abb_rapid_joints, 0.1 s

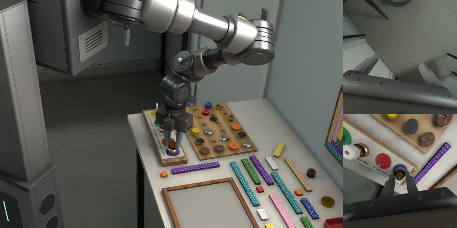R joints 62 44 -121 118 -50 -40 -25, 282 -290 62, 0 0 -100, 0 -100 0, 28. L joints 38 -6 -6 64 -3 -103 11, 633 172 170, 0 0 -100, 0 100 0, 110. Torso joints 889. Camera -801 -832 1010, 73 37 -57, 48 -88 3
T_ROB_R: MoveAbsJ [61.7,43.9,-120.9,118.0,-50.3,-40.0,-24.7], vmax, fine, tool0;
T_ROB_R: g_MoveTo 27.9;
T_ROB_L: MoveAbsJ [38.4,-5.6,-6.0,64.4,-2.9,-103.1,11.0], vmax, fine, tool0;
T_ROB_L: g_MoveTo 110.0;
Set_torso [889.3];

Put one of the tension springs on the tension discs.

T_ROB_R: g_MoveTo 33.4;
